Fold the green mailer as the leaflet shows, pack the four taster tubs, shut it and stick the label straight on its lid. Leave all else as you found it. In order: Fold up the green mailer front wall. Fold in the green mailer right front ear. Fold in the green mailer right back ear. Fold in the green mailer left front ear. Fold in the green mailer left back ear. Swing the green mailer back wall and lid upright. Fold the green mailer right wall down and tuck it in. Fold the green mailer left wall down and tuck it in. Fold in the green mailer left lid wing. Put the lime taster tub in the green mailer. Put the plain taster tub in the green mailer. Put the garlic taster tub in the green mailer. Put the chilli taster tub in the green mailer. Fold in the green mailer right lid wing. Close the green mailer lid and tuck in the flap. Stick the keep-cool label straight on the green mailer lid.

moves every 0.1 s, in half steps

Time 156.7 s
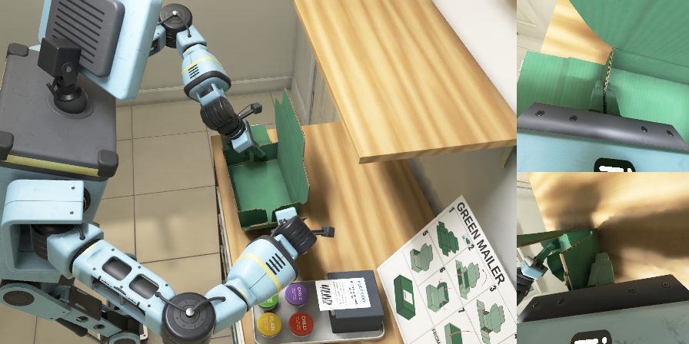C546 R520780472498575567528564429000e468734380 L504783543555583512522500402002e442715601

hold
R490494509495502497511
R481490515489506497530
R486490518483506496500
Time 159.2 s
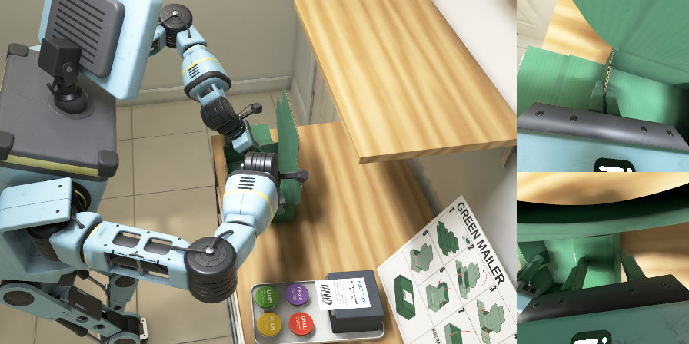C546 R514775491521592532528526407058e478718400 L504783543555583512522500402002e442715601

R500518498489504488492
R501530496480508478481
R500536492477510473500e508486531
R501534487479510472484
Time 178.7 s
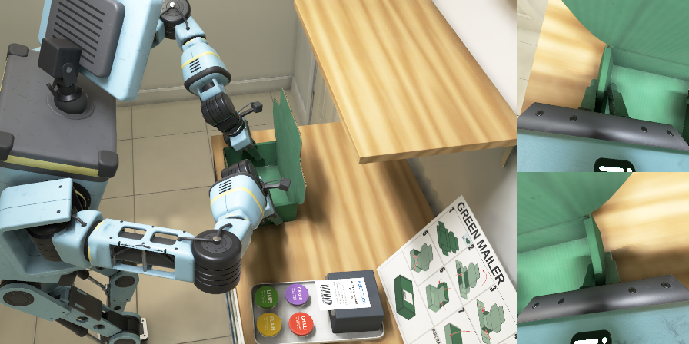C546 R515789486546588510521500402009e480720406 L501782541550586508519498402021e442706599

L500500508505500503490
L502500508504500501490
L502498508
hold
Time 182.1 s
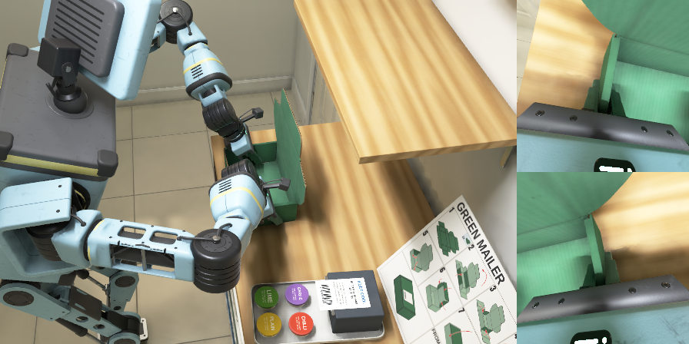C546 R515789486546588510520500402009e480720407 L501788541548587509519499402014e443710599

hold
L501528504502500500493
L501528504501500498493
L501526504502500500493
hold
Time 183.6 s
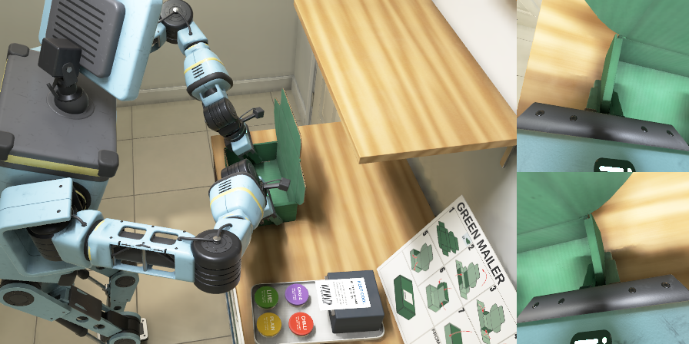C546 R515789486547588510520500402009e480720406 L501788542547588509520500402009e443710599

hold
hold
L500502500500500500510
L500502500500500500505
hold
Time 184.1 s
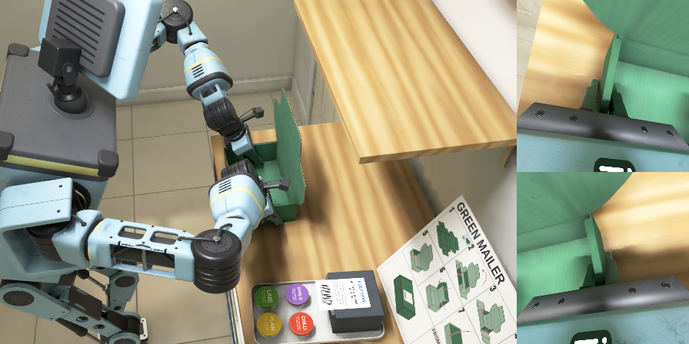C546 R515789486547588510520500402009e480720406 L501788542547588509520500402014e443709599

hold
hold
hold
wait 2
L502510500500500498500
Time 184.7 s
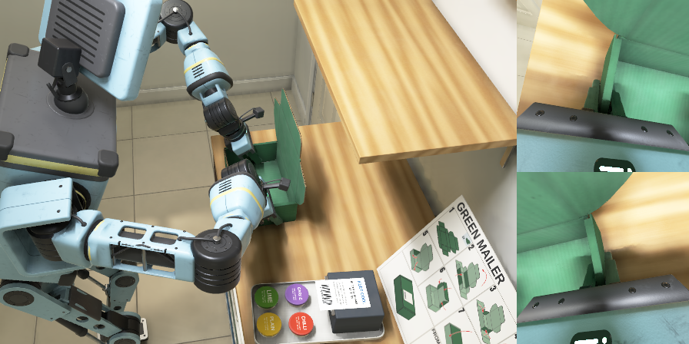C546 R515789486547588510520500402009e480720406 L501788542547588509520500402014e443709599

L502522500501500496500
L500528500501502496500
L499528502
hold
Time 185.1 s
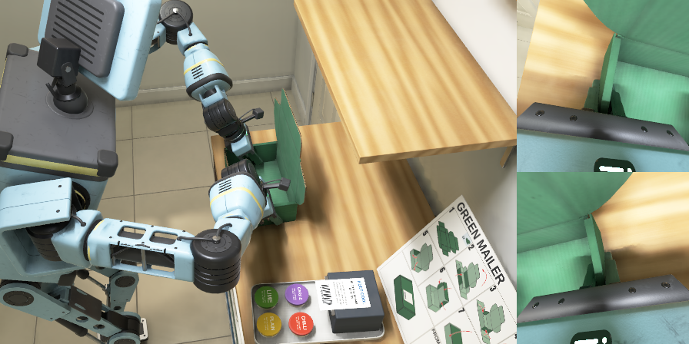C546 R515789486547588509520500402009e480720407 L502788541548587509519499402014e443710599

L499528502
hold
hold
L501526504503500495486
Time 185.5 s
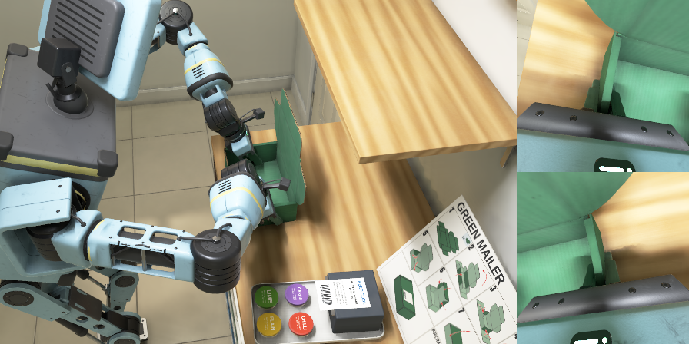C546 R515789486547588509520500402009e480720407 L501789541547588508519499402014e443710599

hold
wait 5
L502526500
hold
hold
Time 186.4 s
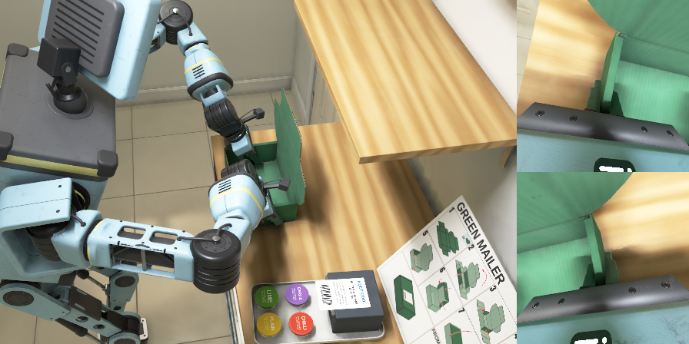C546 R515789486547588509520500402009e480720406 L501789542546588509520500402009e443710599

R502506500501498498510 L502520500500502494510
R500500500500500502509 L502512500501500496521
R500496498497500513500 L502506501501500498500
R498492500494500524500 L502494500501500498500
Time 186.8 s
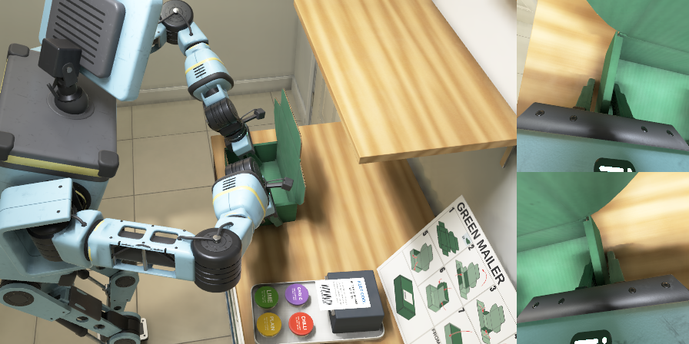C546 R515788485540592507519500402018e480720407 L501789542544589509519500402030e443710599

R496488501493500531500 L496456499
R496488499494500532500 L485420498
R494488500494500532500 L483410506498500499500
R494490500493502531482 L490424517494500501491
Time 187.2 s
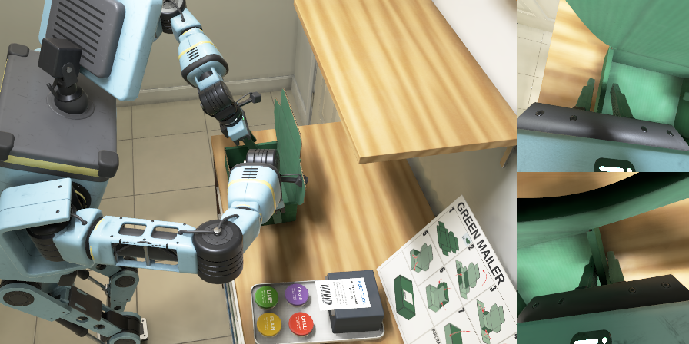C546 R514785485516599503519499402018e481718411 L498772542546589508519498402030e439703602

R496494501497502519500 L498444532477502508500
R498500500500500508500 L504462542460504514490
L512474555452504516500
L515480562452506516494
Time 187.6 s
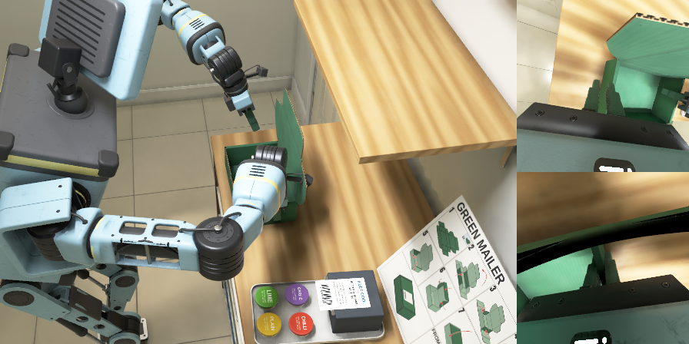C546 R513784485510599502519500402009e481718412 L499764552537591480518472406007e426704614

L518482566452506516500
L520482563452504516495
L530486554452504516500e490534511
L541488539456502515500
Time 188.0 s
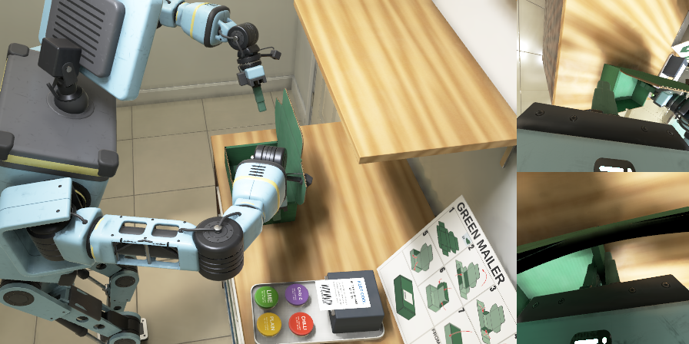C546 R513784485510599502519500402009e481718412 L505760565525581447520442421000e419713621

L559494512463498517500
L570502485470494520500
L561504448478494520500
L539502426486498518500
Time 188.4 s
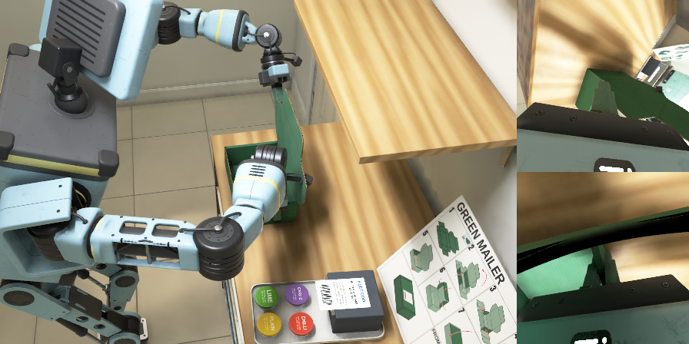C546 R514784485510599502519500402009e481718412 L518759559515571431531431435000e432718611

L518500446495500512500
hold
L500500502500498500500
hold
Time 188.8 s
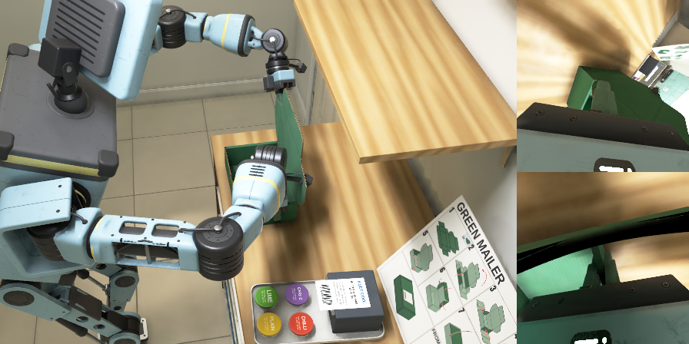C546 R514784485511599502519500402009e481718412 L519759555513571430534431436000e437719607

L496500499501500498500
R500508500 L477500498504504484500e468490531
R500512500 L458500496508506473500
L451502492512508472500
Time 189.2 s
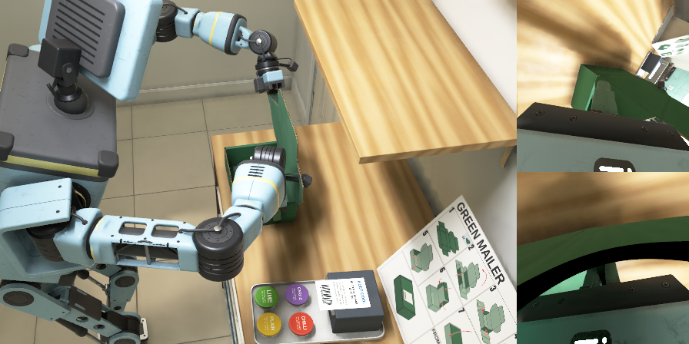C546 R513785485512599503519500402009e481719412 L513759554521572433523430432000e431717613

R500512500499500502500 L455502486515508476500
L461504475523508476500
L464504464530510472500
L472504453536510470500
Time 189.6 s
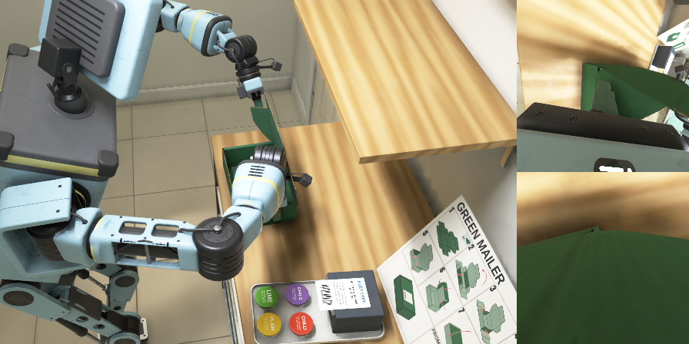C546 R513785485511599502520500402009e481719412 L504760548533578446505442419000e423713619

L481504449537506474500
L495502446532500480500e526450473
L509500444525496485500
L523500443520494489500
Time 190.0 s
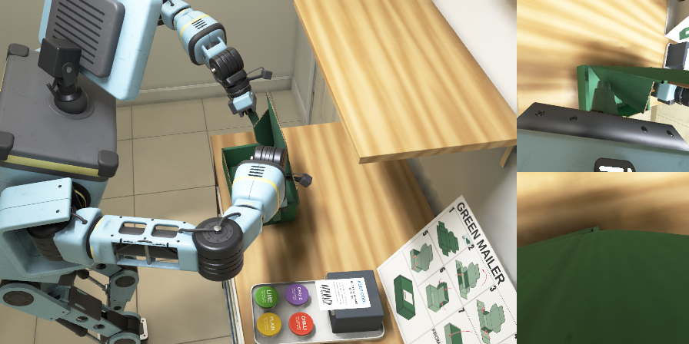C546 R513785485511599502520500402009e481719412 L504760537545582465499462408000e427704613

L535500448515494492500
L545496464
L550496479
L547496490500500502500
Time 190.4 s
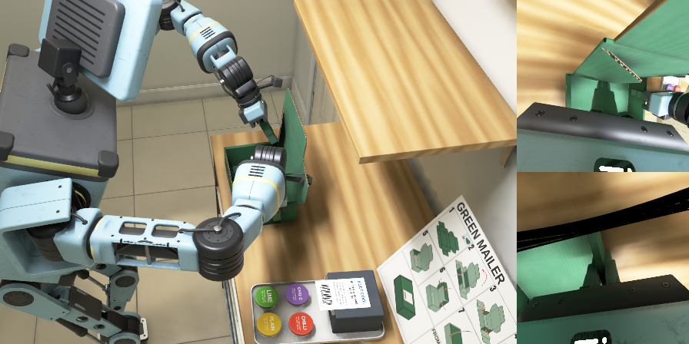C546 R513785485511599502519500402009e482719412 L512759531548583470500466406000e437702604

L540496496
L525498500500500502500
hold
hold
hold
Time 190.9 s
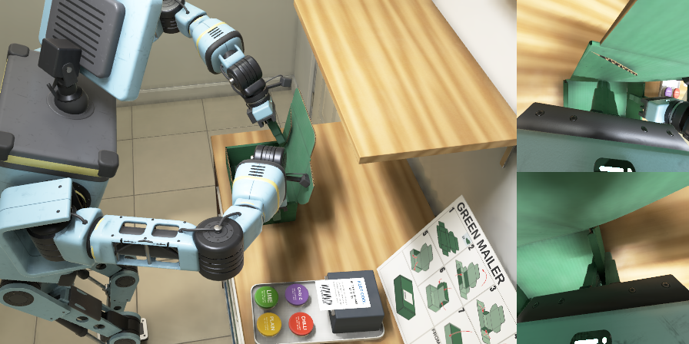C546 R513785486511599502519500402009e482719413 L517759530546583470500466406000e439702601

L460502498499500502500e483490516
L419504497498498507500e466482529
L402502504500498510500e461484534
R500510498500500500510 L402504512503498514500e458488537
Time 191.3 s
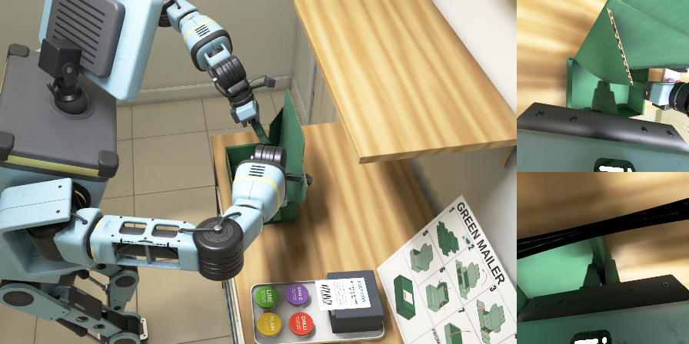C546 R513785486511599502519500402009e482719413 L505759530544585470502466406000e434700606

R500508498500500500506 L416496533505498513500e455486534
R500504500500500500519 L427498555508498515500e446490540
R500492502 L442492574509496512500
R498486500 L451492586511496510500
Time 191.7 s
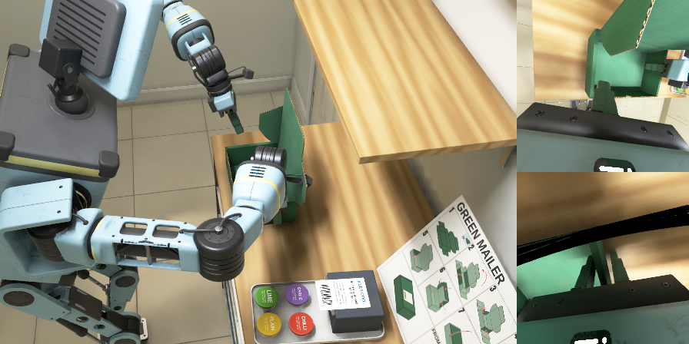C546 R513785485511599502519500402030e482719412 L487758541536590476507471404000e422698615

R491454498 L455492594511496510500
R483422496 L458492595511496512500
R479414483 L455490594513496511500e432508533
R481426466498506500511 L458492587511496510500e436506526
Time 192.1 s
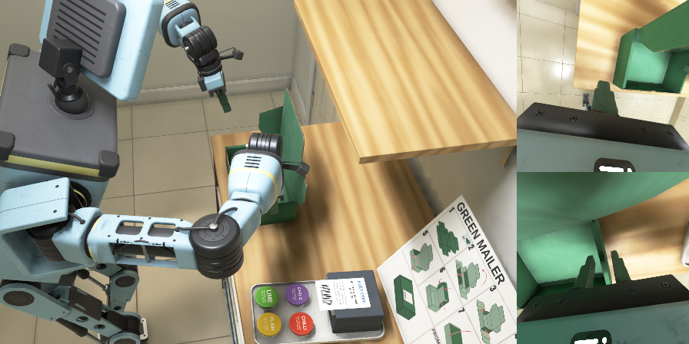C546 R510771484511599503519500402030e480712409 L477756561530594484512480403000e407700624

R487446441498524499500 L474496554e461510516
R492464419499540496520
R496482400499548494500e470482421 L500502502502500501500
R497490387499550494511e462486415
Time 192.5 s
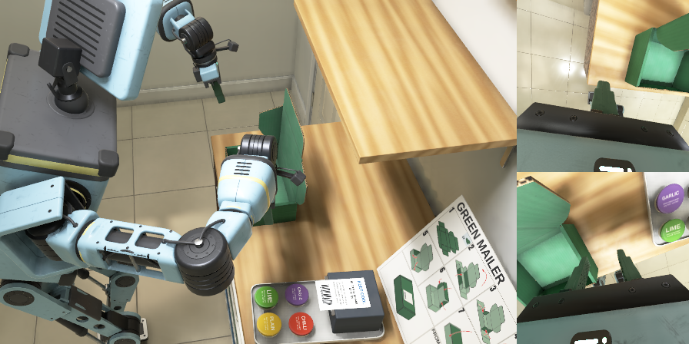C546 R508762470514599499497500400051e475706395 L474756568528595486513482402000e401702627

R496492384497550497500
R496492386497550497510
R496496386497550495500
R497498389499550494506
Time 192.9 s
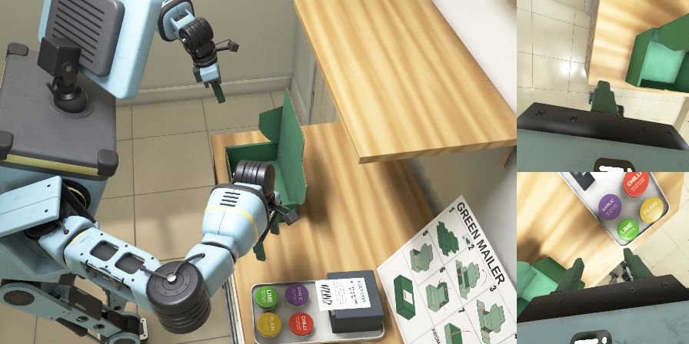C546 R507760441516598491455499411072e465707376 L474756568528595487513483402000e402701626

R495514406499542496500
R497536429497532497500
R499566461498518499500e484522477
R499582486e499526494
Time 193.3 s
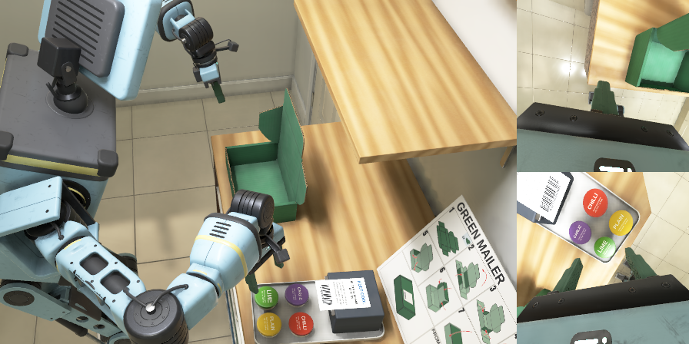C546 R506766426516598487435500424078e458711367 L474755568528595487513483402000e402701626

R499554496e502516500 L500500500
R500518498e500504500
hold
hold
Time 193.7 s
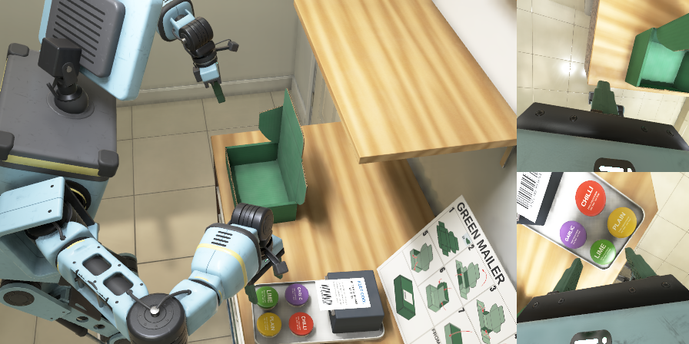C546 R506776425516598486435500424078e458713367 L474755568528595487513483402000e402701626

hold
hold
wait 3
R500520502
R500540502 L498500500
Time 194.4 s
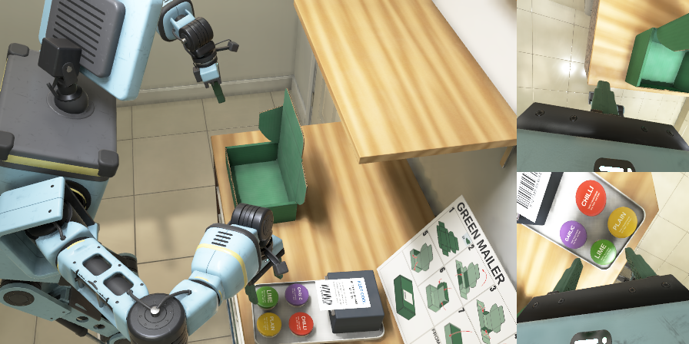C546 R506777425516598486435500424078e458714367 L474755568528595487513483402000e402701626

R498550500
R498544500
R500528500
hold
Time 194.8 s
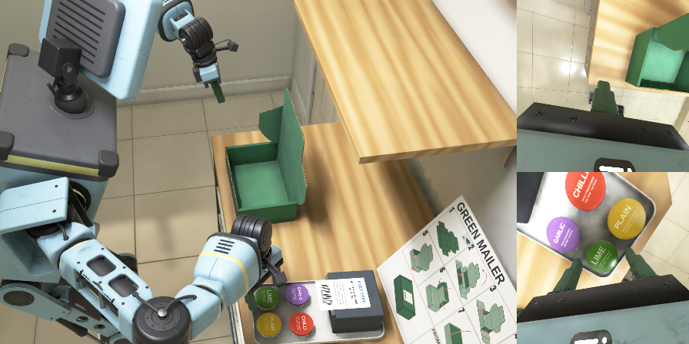C546 R506786425516598486435500424078e459717367 L474755568528595487513483402000e401701626

hold
R498500500500500500474
hold
R500500500
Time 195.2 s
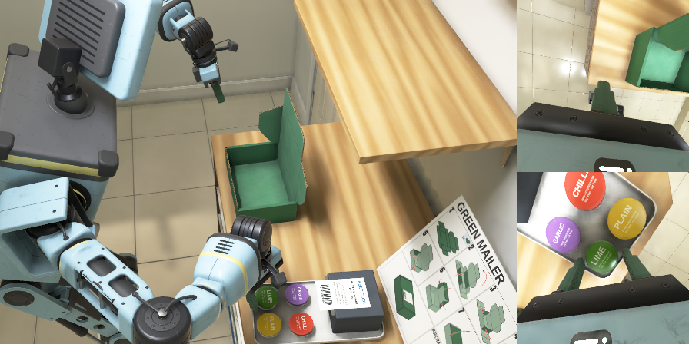C546 R506786425516598486435500424061e459717367 L474755568528595487513483402000e401701626

hold
hold
hold
R500500500500500500496
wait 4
R500456502
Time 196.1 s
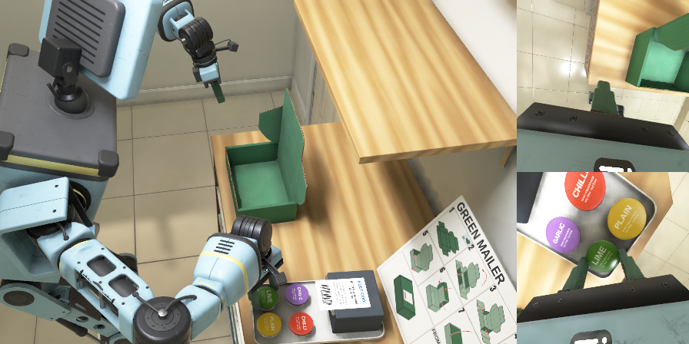C546 R506785425516598486435500424056e459717367 L474755568528595487513483402000e401701627

R502414501
R501400506e496460501
R500412516500498502500e505462511 L500500500
R501436547500488500500e522468532
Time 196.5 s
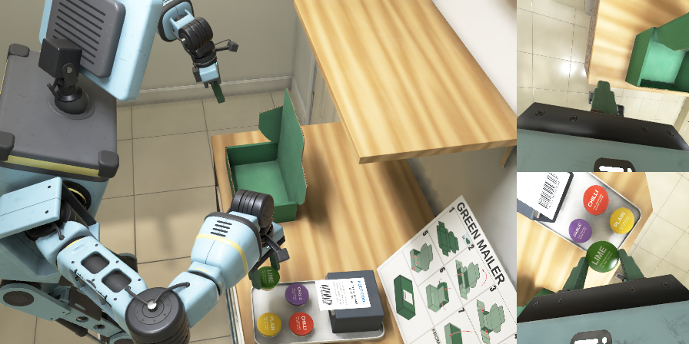C546 R506767427516598487435500424056e458710368 L474755568528595487513483402000e401702626

R505460579500476500500e539472550
R506480606498470500500
R504492623500466500500
R503496627502464500500
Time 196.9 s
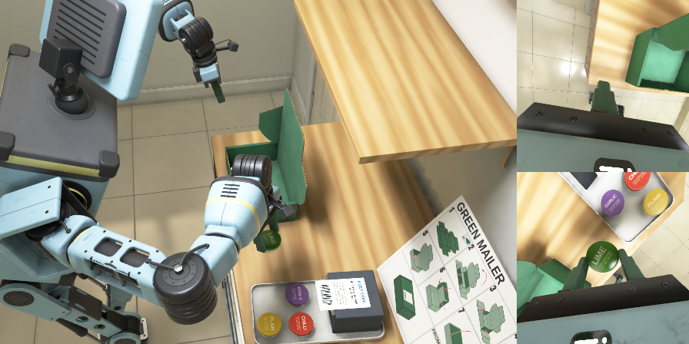C546 R507761449518598490453499412056e469705382 L474755568528595487513483402000e402702626

R503496627502464500500
R505496629500464500500e540490601
R505498629500464500500e532490603
R503498627502466500500e525494607
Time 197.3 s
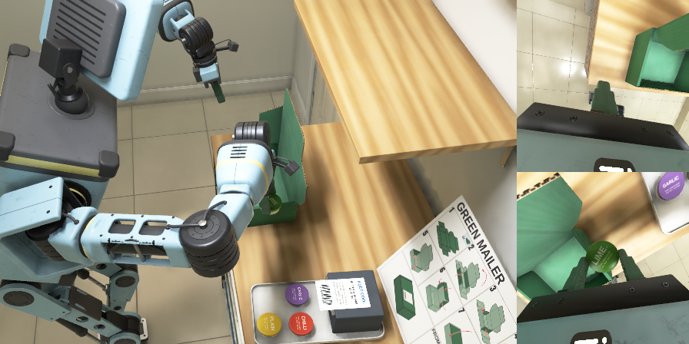C546 R508761480520598496482499402056e478704405 L474756568528595487513483402000e402702626

R503496627502466500500
R505494629501464498500
R504502625501464498500
R505512612502468500500
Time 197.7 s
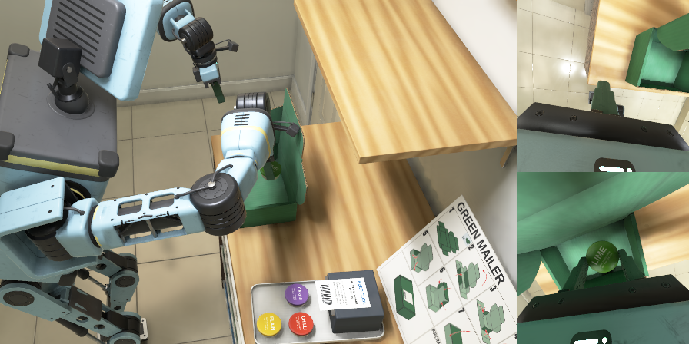C546 R509760508520598502509500400056e481705429 L474755568528595487513483402000e402701626

R505528596502474500500
R507556568501486498500
R508578541500496498500
R508582525
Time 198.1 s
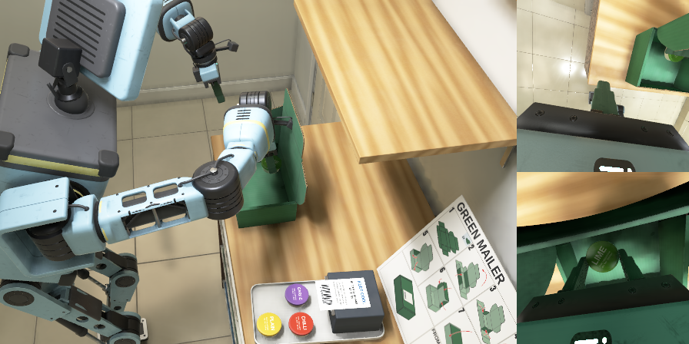C546 R510773522520598503518500402056e480712445 L474755568528595487513483402000e402701626

R506576515
R504562507
R500546500
R500524498
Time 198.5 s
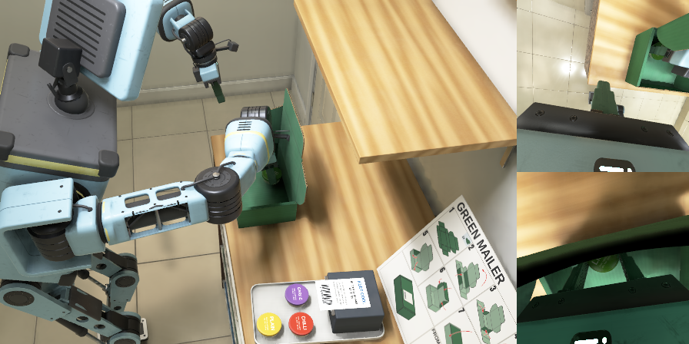C546 R511786523520598503518500402056e479720448 L474755568528595487513483402000e402701626

hold
R500500500
hold
R500500500500500500512
hold
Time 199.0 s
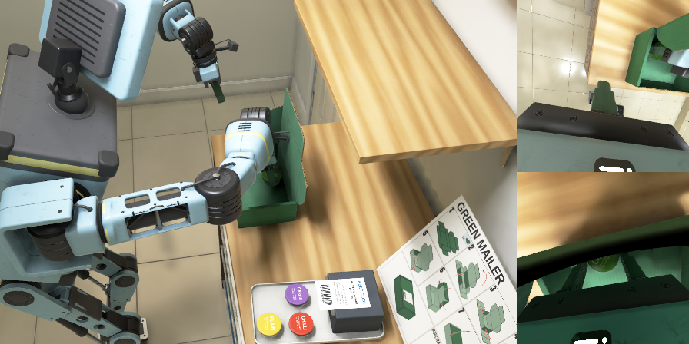C546 R511786523521598503518500402066e479721448 L474755568528595487513483402000e402701626

hold
hold
R498492500
R494454500
R491416496
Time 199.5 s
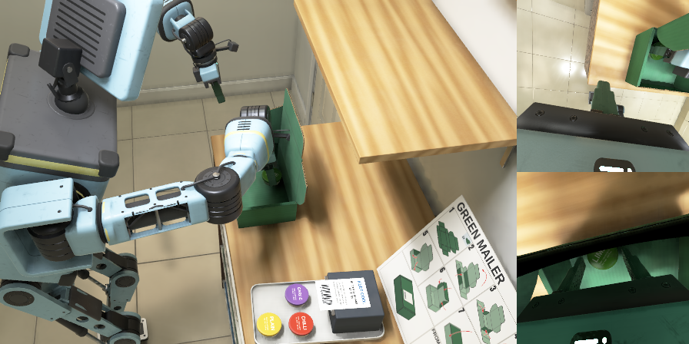C546 R510782523521598503518500402068e480718447 L474756568528595487513483402000e402702626

R488404484
R487418466
R495448429500504500500
R500476391500506500503e511476394
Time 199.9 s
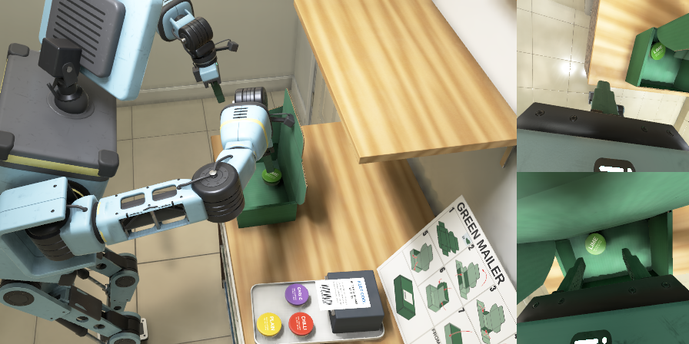C546 R508764515521598503517500401068e481709437 L474755568528595487513483402000e401701626

R501490370500508502500e504480375
R500494366500508502500
R500494366498506500500
R500496366498506500500
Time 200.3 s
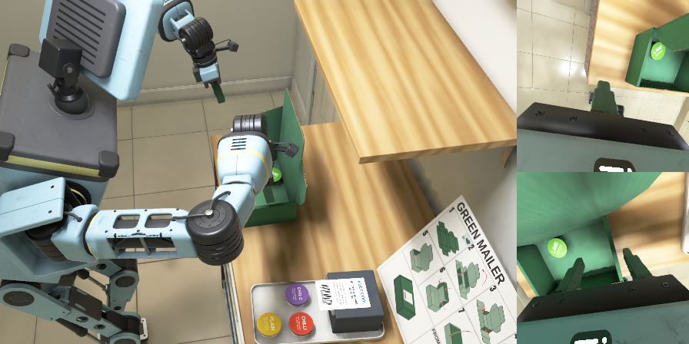C546 R508762486522598503511500401071e479706410 L474755568528595487513483402000e401702626

R502496366499508502500
R500496366499508502504
R499496364498508500500e445502386
R500496366500506500503
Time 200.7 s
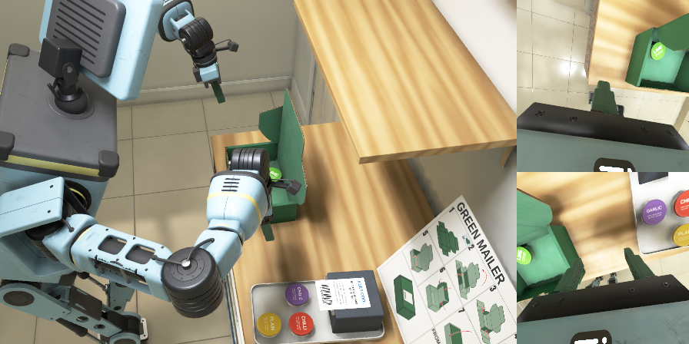C546 R508761457521598501506500400075e470707383 L474755568528595487513483402000e401701626

R500496368500506502500
R500498366499508502500
R502494368498508500500
R501498370498508500503
